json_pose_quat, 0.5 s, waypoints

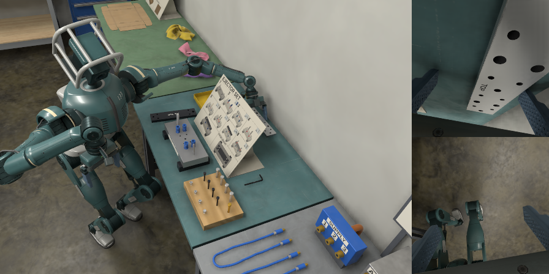R 384 -251 247, 0 0 -100, 0 -100 0, 110. L 522 608 17, 51 -27 -82, 47 88 0, 108. Base. Camera 1093 -653 1140, -42 60 -68, 79 61 5
{"right": {"position": [0.384, -0.251, 0.247], "rotation": [0.002, -1.000, -0.001, -0.001], "gripper": 0.110}, "left": {"position": [0.522, 0.608, 0.017], "rotation": [0.292, 0.230, 0.925, -0.075], "gripper": 0.108}, "base": [0.000, 0.000, 0.000]}

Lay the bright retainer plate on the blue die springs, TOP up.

{"left": {"gripper": 0.068}}
